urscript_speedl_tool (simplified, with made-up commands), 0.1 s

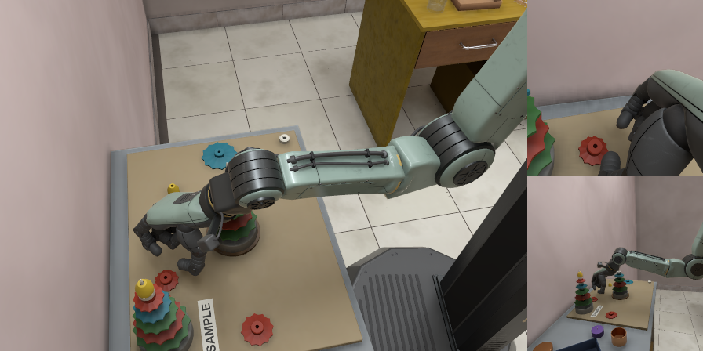R -160 728 380, -15 95 -27, -87 0 48, 20, tips 23 29 128, 23 84 131, 8 52 90, -13 48 79. Camera 782, 0 79 62, 100 0 0

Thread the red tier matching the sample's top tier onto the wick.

speedl(in_tool([0.017, 0.006, 0.043, 0.00, 0.00, 0.00]), a=5)
rq_move(210)
set_thumb([0.000, 0.000, 0.000])
set_index([0.000, 0.000, 0.000])
set_middle([0.000, 0.000, 0.000])
set_ring([0.000, 0.000, 0.000])
